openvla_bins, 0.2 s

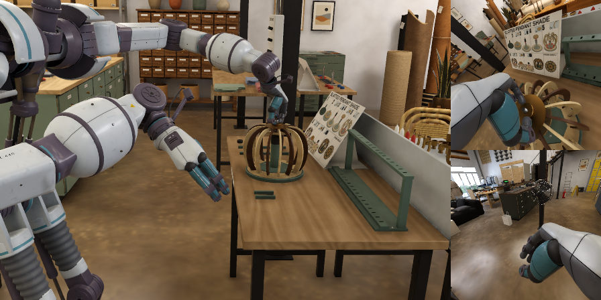R -19 85 1018, 55 75 36, 23 28 -93, 15, tips 21 40 154, 33 75 155, 9 75 155. L 199 -101 1797, -10 98 19, -46 12 -88, 20, tips 24 -29 134, 26 -83 136, 9 -56 79. Base. Camera 1437, 2 -96 -29

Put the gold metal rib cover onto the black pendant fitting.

128 128 128 128 128 128 31 128 128 128 128 128 128 128 128 128 128 128 128 128 128 128 52 128 130 128 127 125 128 128 128 128 128 128 128
